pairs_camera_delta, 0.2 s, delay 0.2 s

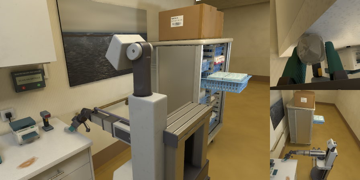R -483 294 1281, -67 68 31, -15 28 -95, 34. Base. Camera 641, -4 -96 -27

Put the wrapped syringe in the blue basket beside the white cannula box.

position x=-1 y=-12 z=-3 rotation rx=+0.0 ry=+0.0 rz=-0.1 grip=-2
